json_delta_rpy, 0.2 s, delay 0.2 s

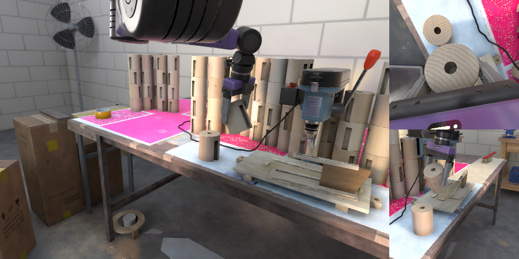R 666 402 159, 4 21 -98, 96 27 10, 82. Camera 199 -305 370, 39 87 -30, 92 -40 2

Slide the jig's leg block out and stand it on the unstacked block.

{"arm": {"position": {"x": -4.8, "y": 8.9, "z": 0.5}, "rotation": {"roll": 2.3, "pitch": 0.9, "yaw": -0.8}, "grip": 0.65}}
